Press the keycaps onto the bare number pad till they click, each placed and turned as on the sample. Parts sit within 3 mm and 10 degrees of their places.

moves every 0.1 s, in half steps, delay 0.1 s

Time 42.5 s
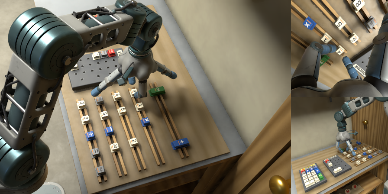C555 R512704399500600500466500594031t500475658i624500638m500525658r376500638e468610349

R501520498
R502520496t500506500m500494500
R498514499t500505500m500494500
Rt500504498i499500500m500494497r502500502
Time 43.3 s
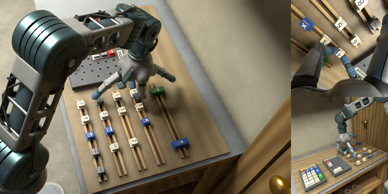C555 R511707398500600500466500594016t500483657i623500638m500518657r377500638e469611349

R467456529i496500504
R443464549i493500506m500493497r504500504
R421478564i493500505r507500505
R412490570i493500505r507500505
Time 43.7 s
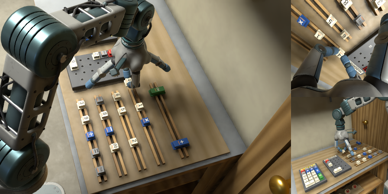C555 R505699404500600500466500594014t500484657i620500641m500517657r379500641e464609349

R411496572i493500505r507500505
R413500573
R416502570i496500503r504500503
R427504560i495500503r504500503
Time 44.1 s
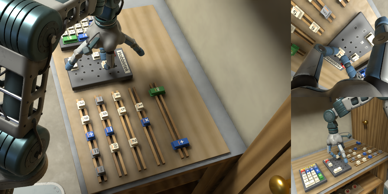C555 R486697419501600500466500594014t500484657i612500647m500517657r387500647e457608357

R442508546
R466516527i497500502r504500503
R486522511
hold
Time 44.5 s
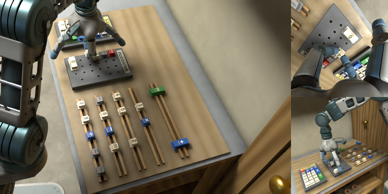C555 R473699429501600500466500594014t500484657i608500650m500517657r391500650e453609364

hold
R501500498
hold
hold
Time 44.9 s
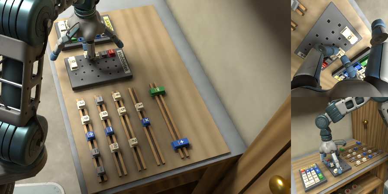C555 R473701429500600500466500594014t500484657i607500651m500517657r393500651e454609364

R500504500
R500508500
R501510498
R501510498
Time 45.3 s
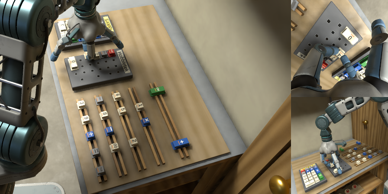C555 R473702429500600500466500594014t500484657i607500651m500517657r393500651e454610365

hold
hold
R500500500
hold
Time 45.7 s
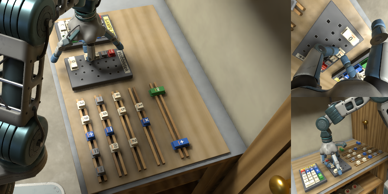C555 R473703429500600500466500594014t500484657i607500651m500517657r393500651e454610365

hold
Rt500502499m500497498
Rt500500501m500501500
Rt500498500m500502500
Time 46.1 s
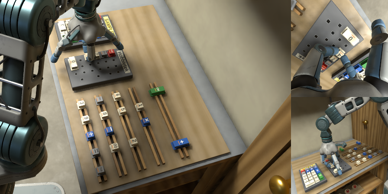C555 R473703429500600500466500594014t500484657i607500651m500517658r393500651e454610365

Rt500496500m500504500
Rt500492499i505500497m500507500r495500497
Ri511500493m500505500r489500492
Rt500496500i512500491r487500491
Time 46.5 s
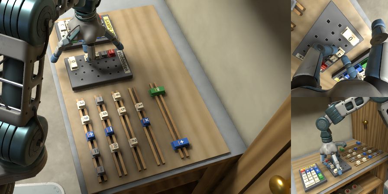C555 R473703429500600500466500594023t500479657i608500650m500522658r392500651e454610365

Ri511500491r489500491
R501494498i507500494r493500494
R502486496r496500496
R507484485i503500498
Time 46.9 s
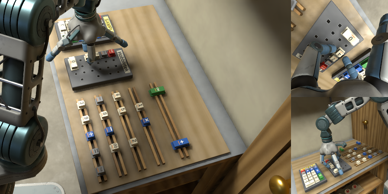C555 R473703429500600500466500594030t500475657i621500641m500524658r379500641e454610365

R511492470
R511504465r499500499
R504514480
R500520496
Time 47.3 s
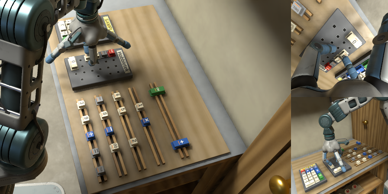C555 R475701424500600500466500594030t500475657i623500639m500524658r377500639e454608360

R501524498
R502526496
Rm500504503
R501510492m500505504
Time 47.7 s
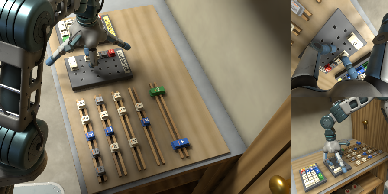C555 R475703424500600502466498594027t500475657i624500639m500521655r376500639e454608360

R501490492m500507505
R508482488
R519484482
R538492464m500499499
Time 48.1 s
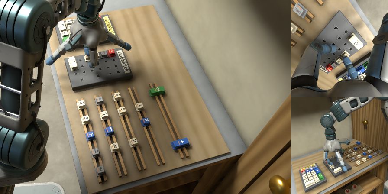C555 R476701423500600501466499594032t500475657i624500639m500526659r376500639e454608359

R559498445
R571498433
R573498430m500499499
R572500431
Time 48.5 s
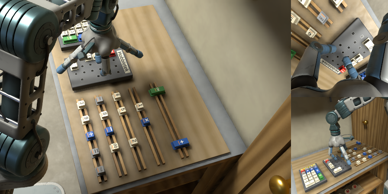C555 R487700413500600500466500594031t500475657i624500639m500525658r376500639e458607352

R572500431
R572500431
R572500431
R565506437
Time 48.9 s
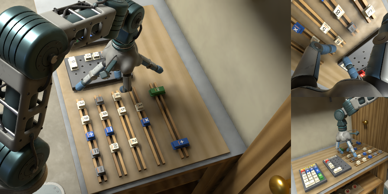C555 R502700398500600500466500594030t500475657i624500639m500525657r376500639e462607345

R554514447
R539518462
R526516476
R515510487
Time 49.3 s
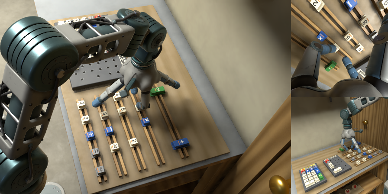C555 R514702387500600500466500594030t500475657i624500639m500525657r376500639e467608341

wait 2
R500500500
hold
R500502500t500505500m500496500
R500512500
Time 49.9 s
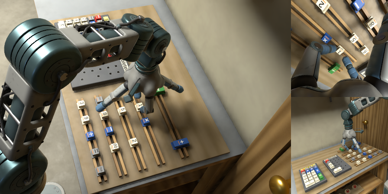C555 R516704386500600500466500594030t500475657i624500639m500525657r376500639e468609340

R500520500t500505500m500496500
R500520500t500505500m500495500
R498514499t500504500
Rm500495500
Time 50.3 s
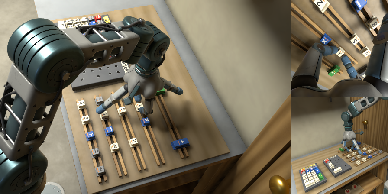C555 R516707386500600500466500594020t500482657i624500639m500520657r376500639e469609341

R500500500t500503498i499500500m500496498r501500500
R500488500t500504498i496500503m500494497r504500503
R497476501t500505498i493500506m500494497r507500506
R486462511i494500505r506500505
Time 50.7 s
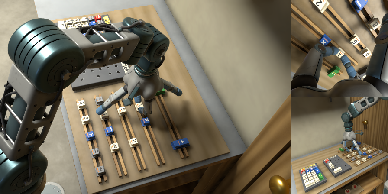C555 R516707386500600500466500594015t500484657i622500640m500518657r378500640e469609341

R471456526i493500505r507500505
R449466545i493500505r507500505
R435478558i493500505r507500505
R426490563
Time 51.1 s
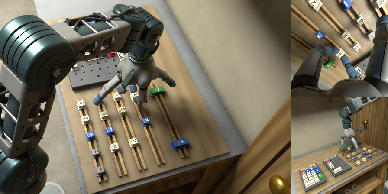C555 R510699391501600500466500594014t500484657i614500646m500518657r386500646e464607341

R425496565i495500503r505500503
R425500565
R425500565
R425500565
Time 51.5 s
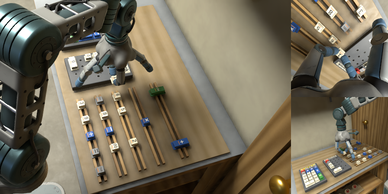C555 R494698404501600500466500594014t500485657i608500650m500518657r392500650e459606347

R425500565
R425500565
R426500563
R437504553
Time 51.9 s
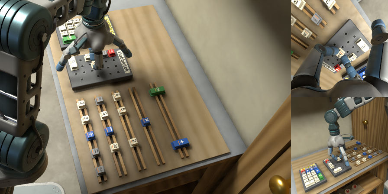C555 R478698418501600500466500594014t500485657i607500651m500518657r393500651e454606355

R451508542
R472516525
R489520510
R497514501
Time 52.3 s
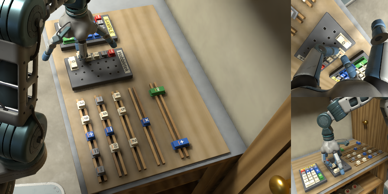C555 R467699427500600500466500594014t500485657i607500651m500518657r393500651e451607362

hold
R501500498
R503500499
hold
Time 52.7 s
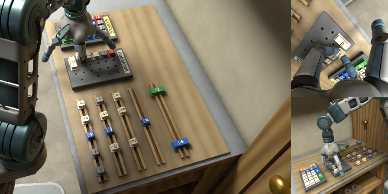C555 R467701427500600500466500594014t500485657i607500651m500518657r393500651e451607362

R500500500
hold
R501504498
R501508498
R501510498
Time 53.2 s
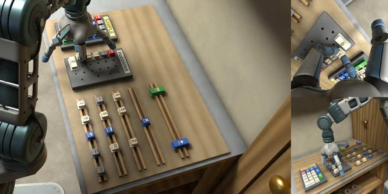C555 R467702427500600500466500594014t500485657i607500651m500518657r393500651e451607362

R500510500
hold
R500502500
hold
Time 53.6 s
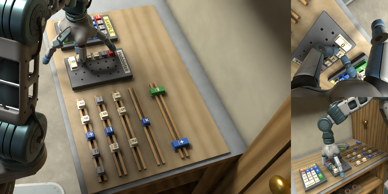C555 R467703427500600500466500594014t500485657i607500651m500518657r393500651e451608363

hold
Rt500502499m500497498
Rt500501500m500500499
Rt500498500m500502500
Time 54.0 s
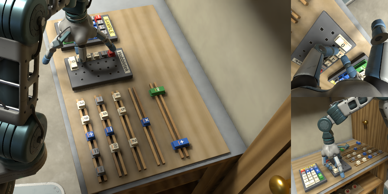C555 R467703427500600500466500594015t500484657i607500651m500518657r393500651e451608363

Rt500495500m500504500
Rt500491500i505500497m500506500r495500497
Rt500493500i510500493m500505500r490500493
Ri511500492m500503500r487500491
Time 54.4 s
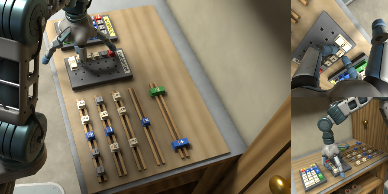C555 R467703427500600500466500594027t500478657i609500649m500523657r391500649e451608363

Ri510500493r489500492
R501494498i507500495r493500494
R502484496i506500495r495500496
R505484485
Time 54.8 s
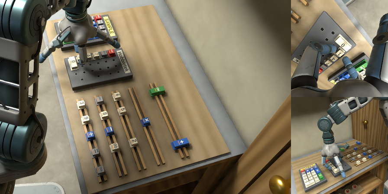C555 R467703426500600500466500594031t500475657i621500641m500525657r379500640e451608363

R510492467
R511504465
R506514481
R501520498
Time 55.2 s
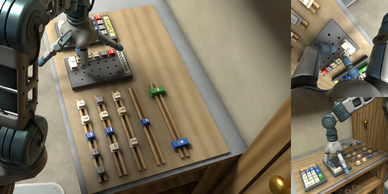C555 R469702421500600500466500594030t500475657i624500639m500525657r376500638e451606358

R500524500
R500526496m500503502
Rm500504504
R501510494m500506505
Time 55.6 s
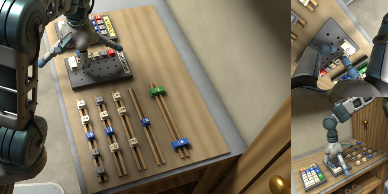C555 R469703422500600503466498594026t500475657i624500639m500520654r376500638e452606358

R501488492m500507506
R503480484m500507505
R506484472
R512492448m500499499
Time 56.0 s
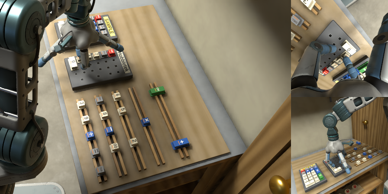C555 R470700419500600501466499594033t500475657i624500639m500527659r376500638e451606356

R520498421m500497498
R523498405
R521498398
R523500399
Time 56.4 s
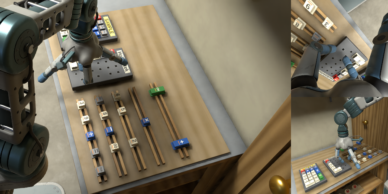C555 R474700403500600501466500594031t500475657i624500639m500525658r376500638e451603344

R523500399
R523500399
R522500401
R522500401e487500426
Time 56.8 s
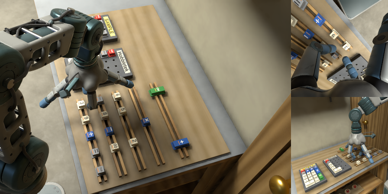C555 R479700381500600501466499594030t500475657i624500639m500525658r376500638e449602326

R523500399
R524500397
R522500401
R522500401
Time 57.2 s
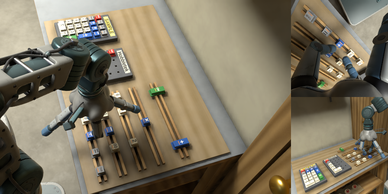C555 R484700360500600501466499594030t500475657i624500639m500525658r376500638e445602311

R523500399
R521506409
R518514425
R514518445
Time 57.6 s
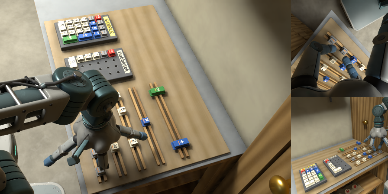C555 R489701340500600501466499594030t500475657i624500639m500525658r376500638e439602301

R509516465
R504510482
hold
R501502498
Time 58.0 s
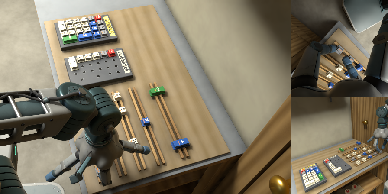C555 R491704334500600500466500594030t500475657i624500639m500525658r376500638e438602300

R500500500
hold
R500502500t500504500m500495500
R500512500
R500520500t500504500m500495500
R500520500t500505500m500495500
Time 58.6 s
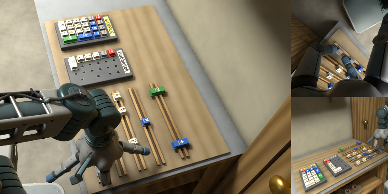C555 R491705334500600500466500594023t500479657i624500639m500521658r376500638e439602300

R500514500m500495500e512500499
Rt500501500m500498499e510500493
R501500498t500503498i499500501m500494497r502500502
R500488500i496500504m500494497r505500504
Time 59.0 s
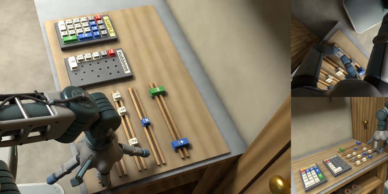C555 R491708334500600500466500594017t500482657i624500639m500517657r376500638e441602301

R500474504i494500505r506500506
R500462520502500501500t500503499i494500505r507500505
R503458543i495500504r507500505
R504466574504500502500i494500505r506500504
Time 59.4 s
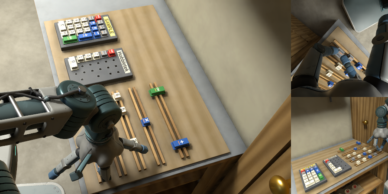C555 R491702336500600501466499594015t500483657i618500644m500516657r383500644e439602299

R506478599507500503500i494500504r507500505
R507490608507500503500
R508496611507500503500i499500501r505500503
R506500610507500503500i496500502r503500502
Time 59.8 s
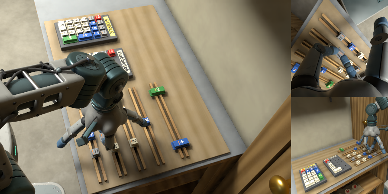C555 R492698357498600504466495594015t500483657i611500648m500516657r391500649e445602307

R506500610508500501500
R506500610508498501500i499500501
R506500610508498501500i498500501
R506500610508500501500
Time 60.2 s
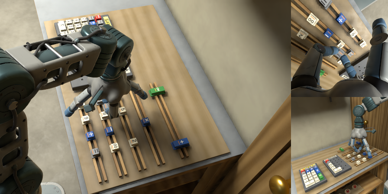C555 R492697380496600509466490594015t500483657i609500650m500516657r393500651e453603321

R507500608508500501500i500500499
R507500608508500501500i499500500
R507500608508500501500
R506500610508500501500
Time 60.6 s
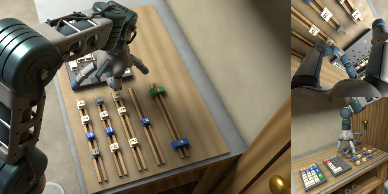C555 R493698403495599514466485593015t500483657i608500650m500516657r393500651e460606337

R505500607508500501500
R505506592508500501500
R504510570506500501500
R503516538
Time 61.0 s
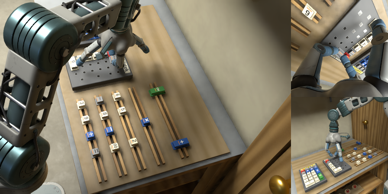C555 R494698424493598518467481592015t500483657i607500650m500516657r393500651e465610352

R502520516
R501514503
hold
hold
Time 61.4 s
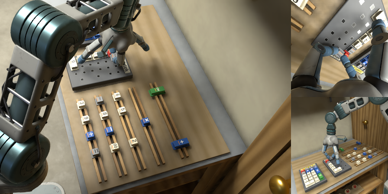C555 R494701428493598519467480592015t500483657i607500650m500516657r393500651e466612357

R498500499502500501500
hold
hold
R500504500
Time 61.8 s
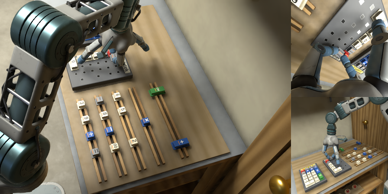C555 R494701428493598520467479592015t500483657i607500650m500516657r393500651e466612356

R499508502
R497510501
R497510501
R500506500
